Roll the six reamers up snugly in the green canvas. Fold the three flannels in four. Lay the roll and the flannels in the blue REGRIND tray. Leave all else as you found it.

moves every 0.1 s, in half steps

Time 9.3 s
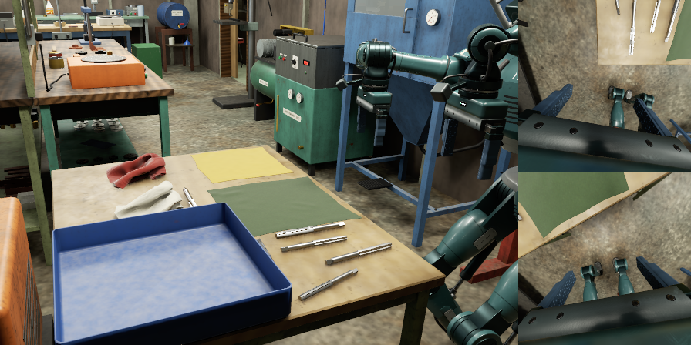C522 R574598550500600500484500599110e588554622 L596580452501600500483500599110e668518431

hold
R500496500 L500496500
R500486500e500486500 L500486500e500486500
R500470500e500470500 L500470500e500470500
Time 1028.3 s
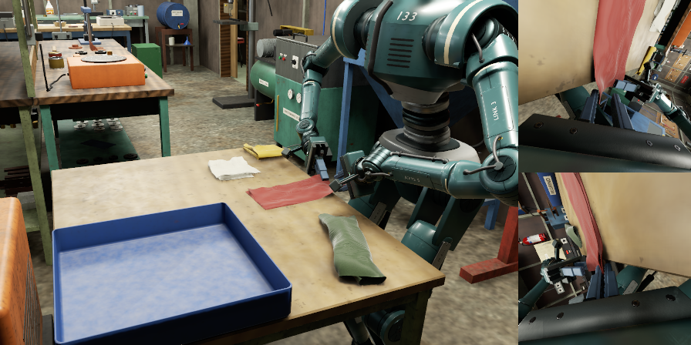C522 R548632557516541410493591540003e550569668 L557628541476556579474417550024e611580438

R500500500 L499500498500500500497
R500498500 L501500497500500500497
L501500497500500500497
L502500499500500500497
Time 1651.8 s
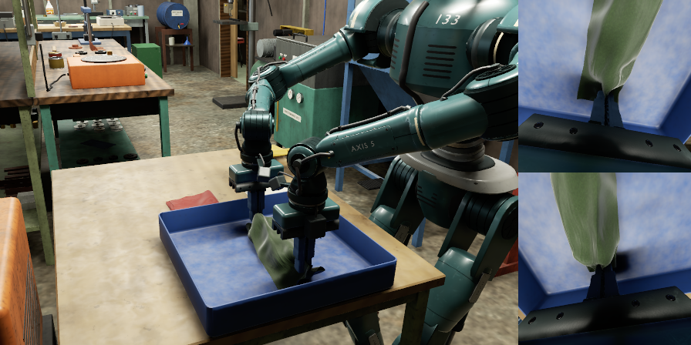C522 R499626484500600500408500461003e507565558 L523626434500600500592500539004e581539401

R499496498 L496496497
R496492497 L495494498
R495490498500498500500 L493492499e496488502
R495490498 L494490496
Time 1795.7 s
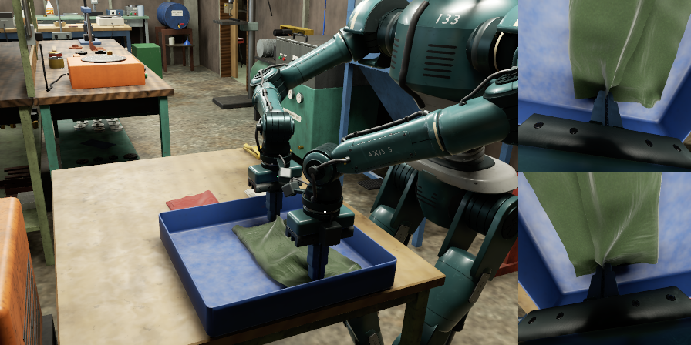C522 R509628488499600500408499461002e508567563 L529628430499600500592501539002e586539397

R500504500 L500504500
R502506499 L500508500e496496502
R503510501 L501512502
R503510501 L501512502502500499500
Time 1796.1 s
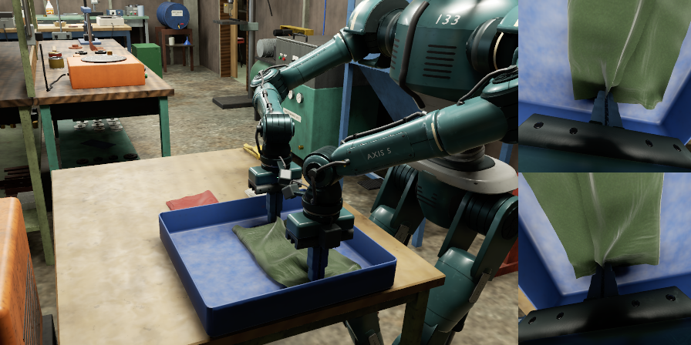C522 R509629488499600500408500461002e508568563 L529629430499600500592501539002e585539398

R501510502 L503512501
R502506499 L501508502
R500504500
R500502500 L500502500
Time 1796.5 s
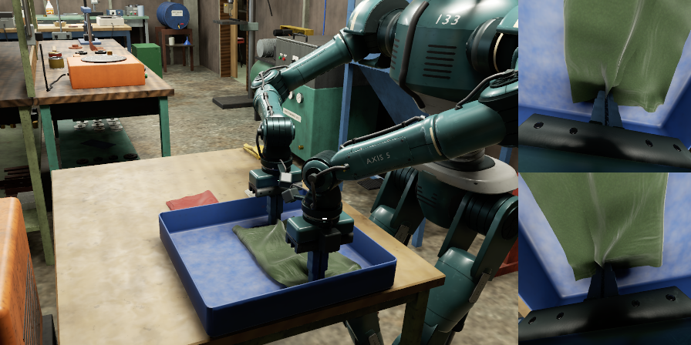C522 R510630488499600500408499461002e509569563 L529631431500600501592500539002e585540398

hold
hold
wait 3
R500500500500500500518 L500500500500500500518
hold
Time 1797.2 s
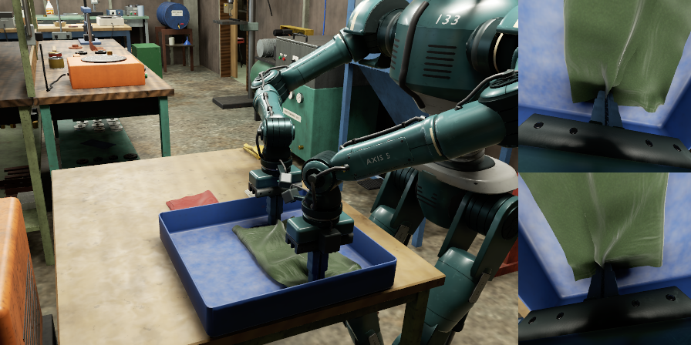C522 R510631489499600500408499461002e509569563 L529631431500600501592500539002e585540398

hold
hold
hold
hold
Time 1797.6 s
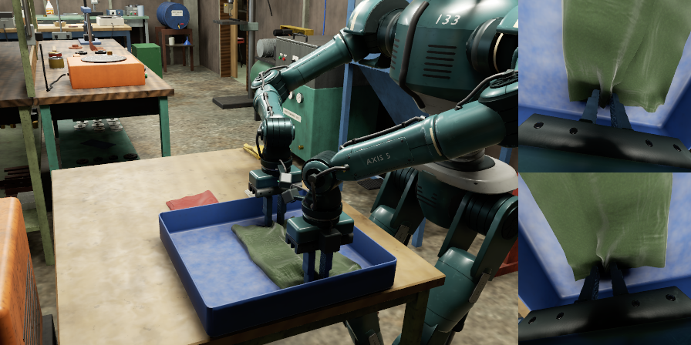C522 R510631489499600500408500461020e509569563 L529631430500600501592500539020e585540398

hold
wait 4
R500496500 L500496500
R500490500 L503490501
R503480501 L503482501
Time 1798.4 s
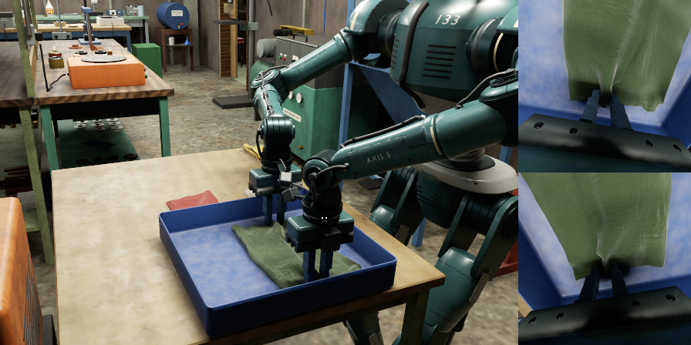C522 R510630489499600500408500461020e508568563 L529631431500600501592500539020e585539398

R503474501 L503474501497500499500
R503472501501500497500 L503470501
R503472501 L504472500
R503478501 L504478500
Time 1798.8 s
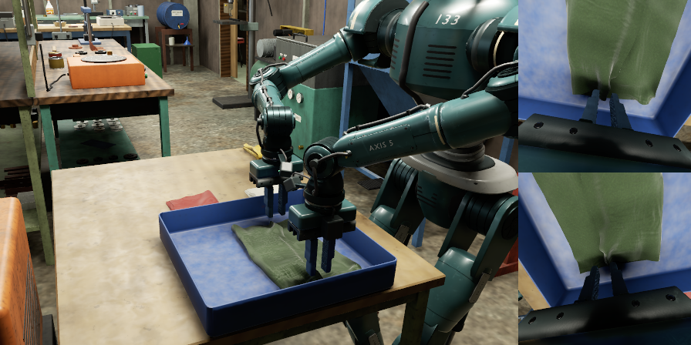C522 R510624489501600500408501461020e507567563 L530624431500600500592500539020e587536397

R501486502 L500486500
hold
L500500500
hold
hold
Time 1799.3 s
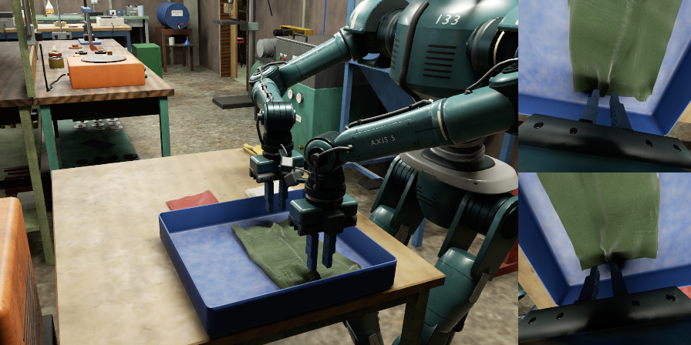C522 R510622489501600500408501461020e507566563 L530623431500600500592500539020e587535396

hold
R501500497500498500540 L501500502500498500540
R502500495500494500540 L501498506501494502540
R502498490499484498540 L503496514500484504540
R502496486499476498500 L505496520500476509540
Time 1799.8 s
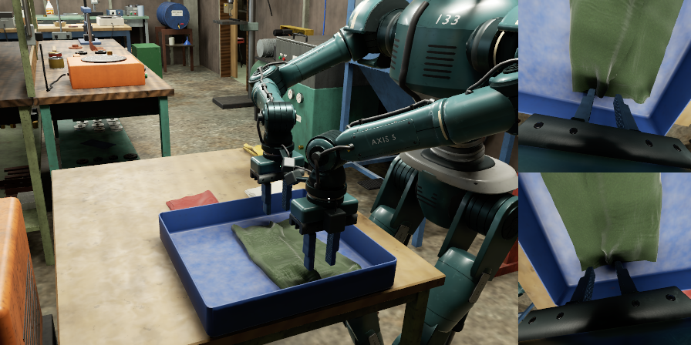C522 R511622488501600500410501457037e507566562 L530622432499600500591501542034e587535396

R502496481501470497500 L505494524501468511540
R503496479501464497500 L507494528501464511536e500494500
R502496477498464496500 L505494529500464509500
R503496479498464496500 L505494529500466509500
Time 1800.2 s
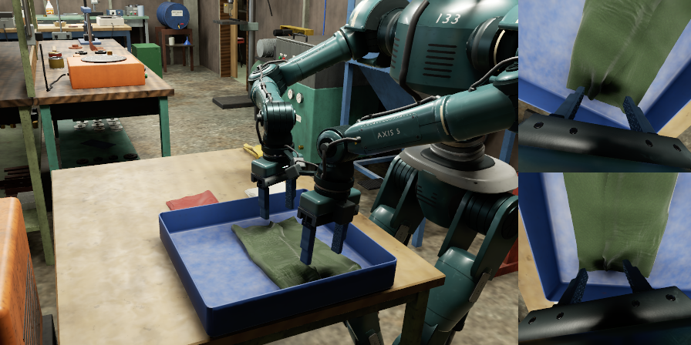C522 R511621483503600501424503435063e506564558 L532621438492600498576507565075e588535396

R503496479501464497500 L506494530501464511500
R503494479501464497500 L508494530501464511500
R503496479498464496500 L507494528501464511500
R503498479498466496500 L505494529501464511500
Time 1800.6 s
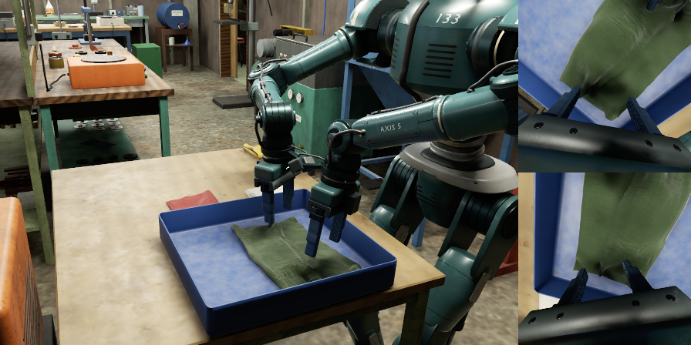C522 R512620479505600502444504417063e506562552 L533620444485599495555512582084e587536396

R504496478498466496500 L505494531503464510500
R504496478499464498500 L504498530504464512500
R505500479499464498500 L504502530504466512500e487514511
R508504480498464496500 L504506530506466513500e489516510
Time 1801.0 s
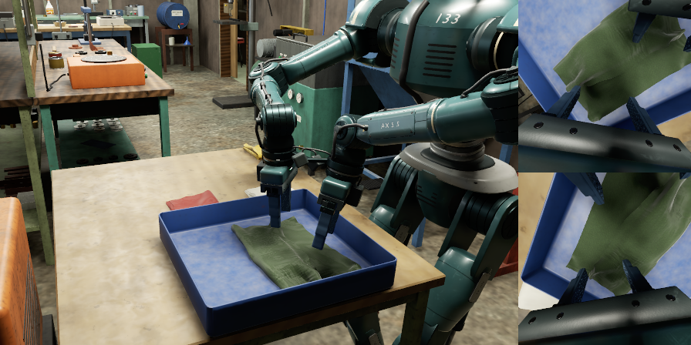C522 R513620474506600503468504405063e507561547 L534619450479597492531514594084e585539398

R510506479497466495500e502492477 L502510530509466513500
R510504479497466495500 L502512530509466513500
R509504478498464496500 L501510529507466514500
R510506479498464496500 L502510530507466514500
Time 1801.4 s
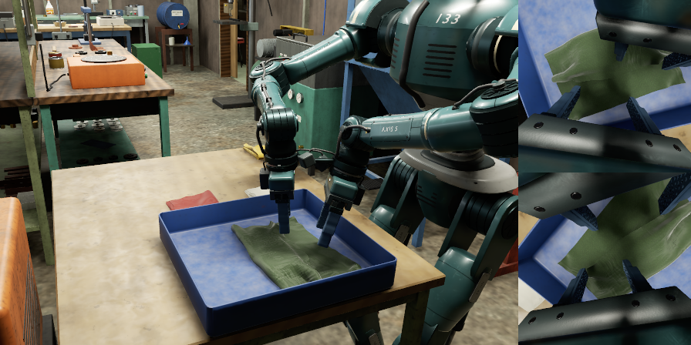C522 R515621470509600503494504400063e508560542 L534622457471595491505511599084e583545400

R510504479497464495500 L502510530507466514500
R510504479497466495500 L499512530507466514500
R512506479498466496500 L499512530508466512500
R511506481498466496500 L501510529508466512500e487530522
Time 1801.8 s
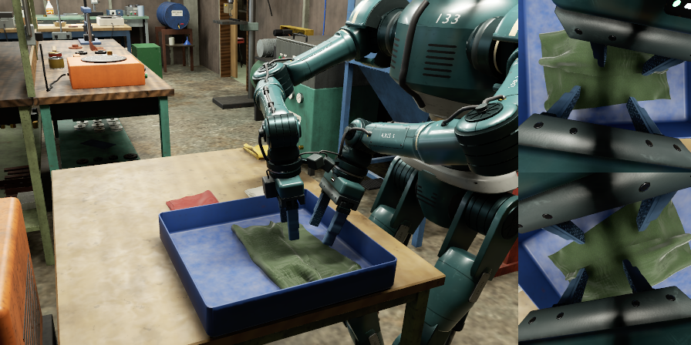C522 R517622465511599504520502402063e510560537 L534624463465593487479506598084e581553404

R509506482498468496500 L502510526506470513500
R508506485496474497500 L502512521505476511500
R507510492497486499500 L500516513503486505500
R504514498500494500500 L498516505501494502500
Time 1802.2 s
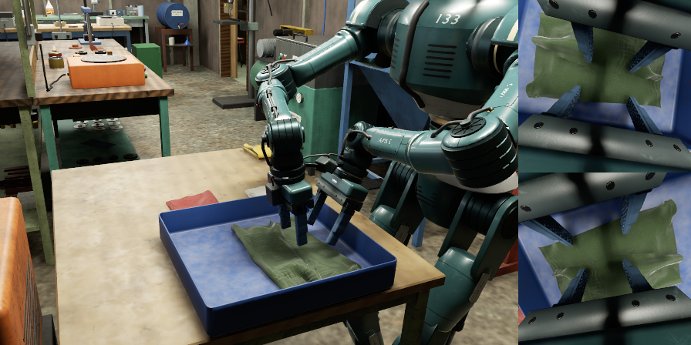C522 R519624462512599505538500407063e511560534 L534627467461591484462500592084e579559408

R503514501 L501516502
R503512501 L500514500
L500510500
R500504500 L500506500
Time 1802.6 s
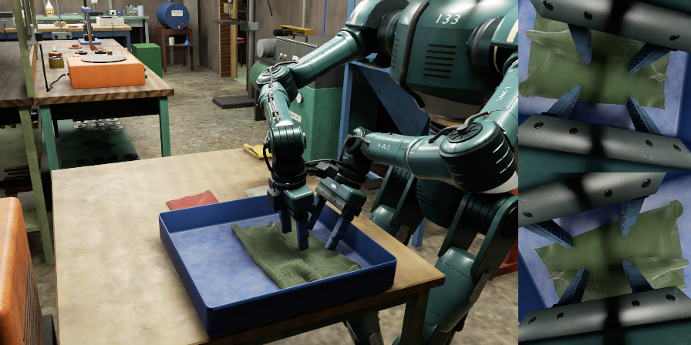C522 R520626462512599506539500408063e512561533 L534630468461591483461500592084e580560409

hold
hold
hold
hold
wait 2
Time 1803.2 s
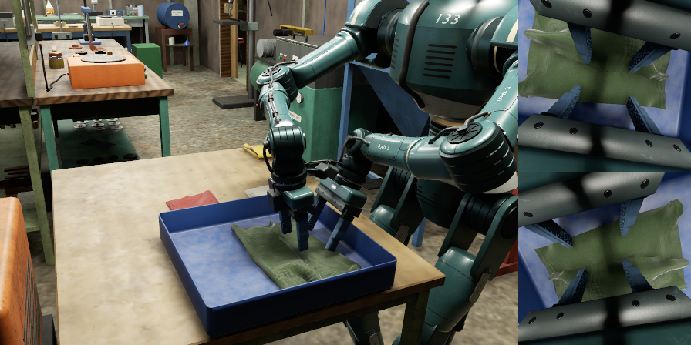C522 R520626462512599505539500408063e512561533 L534630468461591484461500592084e580561409

L500502500501500502500
L500504500
L500506500
hold
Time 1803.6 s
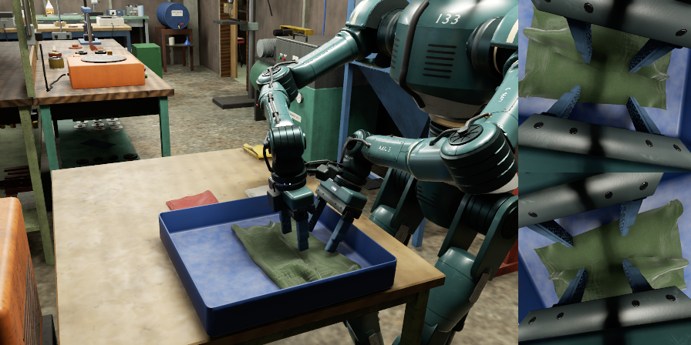C522 R520626462512599505539500408063e512561533 L534631468461591484461500592084e580561409

L500502500
hold
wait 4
L499502498
L499508498
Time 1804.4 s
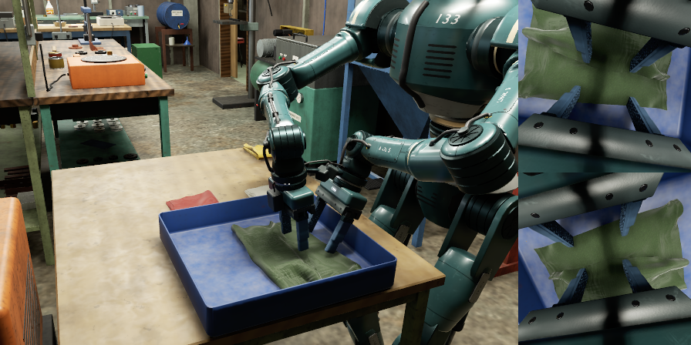C522 R520626462512599505539500408063e512561533 L534631468461591484461500592084e580561409

L500512500
L501514502
L501516502
hold
hold
